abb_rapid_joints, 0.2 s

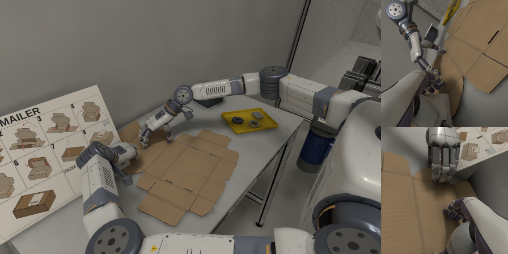R joints 81 33 -97 64 109 -41 -34, 685 -150 17, 2 1 -100, 58 81 3, 81, tips 15 -3 124, 22 97 125, 4 91 124, -12 92 121, -28 93 108. L joints 70 22 -79 58 114 -46 -81, 686 25 23, 32 -20 -93, 3 98 -20, 84, tips 12 2 124, 21 -96 125, 4 -97 125, -12 -97 122, -27 -98 106. Torso joints 688. Base. Camera 171 491 675, 41 -71 -57, -84 -54 7
T_ROB_R: MoveAbsJ [80.7,33.0,-97.3,64.4,108.8,-41.1,-34.1], vmax, fine, tool0;
T_ROB_R: g_MoveTo 81.5;
T_ROB_R: Set_thumb [15.0,-2.6,123.7];
T_ROB_R: Set_index [21.6,96.6,125.4];
T_ROB_R: Set_middle [4.1,91.0,124.1];
T_ROB_R: Set_ring [-12.2,92.4,121.5];
T_ROB_R: Set_little [-27.8,93.2,107.8];
T_ROB_L: MoveAbsJ [69.9,22.1,-79.0,58.2,113.9,-45.6,-80.5], vmax, fine, tool0;
T_ROB_L: g_MoveTo 84.2;
T_ROB_L: Set_thumb [11.7,2.3,124.3];
T_ROB_L: Set_index [21.0,-96.4,125.4];
T_ROB_L: Set_middle [4.1,-97.4,125.3];
T_ROB_L: Set_ring [-12.4,-97.3,121.8];
T_ROB_L: Set_little [-27.4,-97.8,105.6];
Set_torso [688.0];
Set_base [0.0,0.0,0.0];

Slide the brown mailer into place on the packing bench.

T_ROB_R: MoveAbsJ [80.5,32.9,-96.9,64.0,108.7,-41.3,-34.4], vmax, fine, tool0;
T_ROB_R: g_MoveTo 76.5;
T_ROB_R: Set_thumb [15.0,1.4,124.5];
T_ROB_R: Set_index [20.6,92.4,125.4];
T_ROB_R: Set_middle [3.9,93.6,125.8];
T_ROB_R: Set_ring [-12.1,92.2,121.5];
T_ROB_R: Set_little [-27.3,93.5,107.8];
T_ROB_L: MoveAbsJ [69.8,21.9,-78.8,57.7,113.9,-45.7,-80.9], vmax, fine, tool0;
T_ROB_L: g_MoveTo 95.4;
T_ROB_L: Set_thumb [18.3,13.3,122.3];
T_ROB_L: Set_index [20.8,-96.7,125.4];
T_ROB_L: Set_middle [3.5,-97.8,125.4];
T_ROB_L: Set_ring [-12.4,-97.2,121.7];
T_ROB_L: Set_little [-28.2,-97.6,105.7];
Set_base [0.0,-0.1,0.0];
